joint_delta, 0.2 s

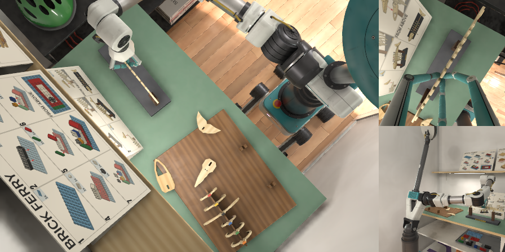R joints 144 82 -101 85 -89 111 6, 531 -538 144, 5 -2 -100, -100 6 -5, 3, tips 0 -10 199, 5 5 199, -4 4 199. Torso joints 129. Base. Camera 624 -103 1468, -8 -9 -99, -73 68 0

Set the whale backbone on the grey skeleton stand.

R497502499501500496499497t500506497i493495497m506493497 B500500500
